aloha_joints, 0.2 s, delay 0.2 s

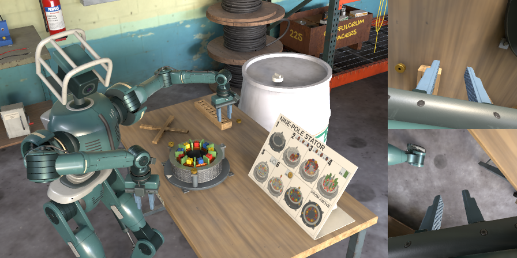R joints 125 31 -120 115 -67 68 136, 387 -107 148, 0 1 -100, 90 44 1, 34. L joints 116 102 -108 93 86 -97 -38, 308 594 113, 1 -1 -100, -51 -86 0, 44. Torso joints 383. Base. Camera 1156 -909 1130, -48 70 -53, 84 54 -5
[2.021, 1.773, -1.887, 1.631, 1.499, -1.691, -0.665, 0.40, 2.174, 0.537, -2.102, 2.011, -1.161, 1.193, 2.370, 0.31, 0.383, 0.000, 0.000, 0.000]

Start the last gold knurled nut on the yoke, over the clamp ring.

[1.922, 1.625, -1.938, 1.108, 1.559, -1.534, -0.288, 0.40, 2.174, 0.537, -2.102, 2.011, -1.160, 1.194, 2.369, 0.31, 0.383, 0.000, 0.000, 0.000]
